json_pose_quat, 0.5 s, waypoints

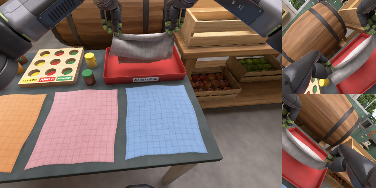R 673 -145 182, 0 0 -100, 99 16 0, 0, tips 15 41 125, 22 52 126, 2 49 126, -13 46 122, -28 49 109. L 668 56 182, 0 0 -100, -99 12 0, 0, tips 15 -40 124, 22 -51 126, 4 -50 125, -13 -47 121, -28 -49 109. Base. Head -3 42. Camera 156 -5 443, 63 -4 -78, -5 -100 1
{"right": {"position": [0.673, -0.145, 0.182], "rotation": [0.001, -0.647, -0.763, 0.000], "gripper": 0.000, "thumb": [0.015, 0.041, 0.125], "index": [0.022, 0.052, 0.126], "middle": [0.002, 0.049, 0.126], "ring": [-0.013, 0.046, 0.122], "little": [-0.028, 0.049, 0.109]}, "left": {"position": [0.668, 0.056, 0.182], "rotation": [0.002, -0.664, 0.747, 0.001], "gripper": 0.000, "thumb": [0.015, -0.040, 0.124], "index": [0.022, -0.051, 0.126], "middle": [0.004, -0.050, 0.125], "ring": [-0.013, -0.047, 0.121], "little": [-0.028, -0.049, 0.109]}, "base": [0.000, 0.000, 0.000], "head": [-0.052, 0.734]}

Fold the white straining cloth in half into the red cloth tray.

{"right": {"thumb": [0.020, 0.074, 0.107], "index": [0.019, 0.033, 0.117], "middle": [0.005, 0.039, 0.120]}, "left": {"thumb": [0.019, -0.072, 0.108], "index": [0.019, -0.032, 0.117], "middle": [0.005, -0.042, 0.120], "little": [-0.028, -0.050, 0.109]}}
